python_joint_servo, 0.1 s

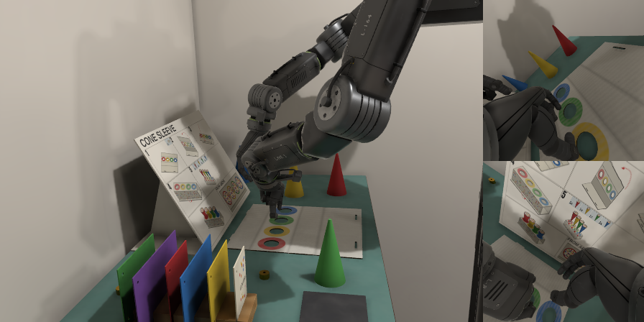R joints 54 21 -95 76 51 -52 63, 462 -27 117, -42 10 -90, 90 15 -41, 27, tips 13 19 104, 20 59 106, 5 59 105, -8 33 55, -18 33 50. L joints 15 14 -46 68 57 -47 -63, 392 21 33, -1 0 -100, -17 98 0, 28, tips 13 -11 91, 13 -67 92, 5 -36 62, -8 -34 56, -18 -33 50. Torso joints 945. Base. Camera 45 951 440, 41 -87 -26, -91 -41 -5
right.servo_j([0.938, 0.363, -1.658, 1.321, 0.898, -0.906, 1.098])
right.gripper.move(0.027)
right.move_thumb(0.013, 0.019, 0.104)
right.move_index(0.020, 0.059, 0.106)
right.move_middle(0.005, 0.059, 0.105)
right.move_ring(-0.008, 0.033, 0.055)
right.move_little(-0.018, 0.033, 0.050)
left.servo_j([0.257, 0.247, -0.801, 1.181, 0.991, -0.818, -1.102])
left.gripper.move(0.028)
left.move_thumb(0.013, -0.011, 0.091)
left.move_index(0.013, -0.067, 0.092)
left.move_middle(0.005, -0.036, 0.062)
left.move_ring(-0.008, -0.034, 0.056)
left.move_little(-0.018, -0.033, 0.050)
torso.move(0.945)
base.move(0.000, 0.000, 0.000)

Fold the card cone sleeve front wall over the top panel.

right.gripper.move(0.028)
right.move_ring(-0.009, 0.034, 0.055)
right.move_little(-0.018, 0.032, 0.050)
left.servo_j([0.260, 0.214, -0.802, 1.075, 1.032, -0.766, -1.190])
left.move_middle(0.005, -0.037, 0.062)
